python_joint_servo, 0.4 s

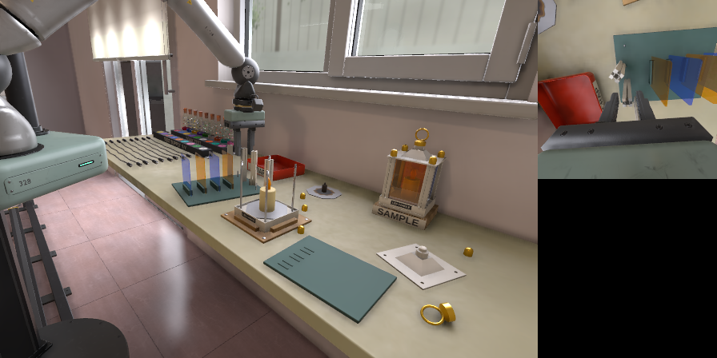R joints -59 44 -18 95 18 44 75, 430 399 841, 0 0 -100, -68 -73 0, 30. Torso joints 498. Base. Camera 715 -400 1052, -23 91 -33, 96 26 5
arm.servo_j([-1.024, 0.770, -0.321, 1.650, 0.322, 0.774, 1.305])
arm.gripper.move(0.030)
torso.move(0.498)
base.move(0.000, 0.000, 0.000)

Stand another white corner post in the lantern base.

arm.servo_j([-1.022, 0.775, -0.320, 1.647, 0.323, 0.772, 1.304])
arm.gripper.move(0.000)
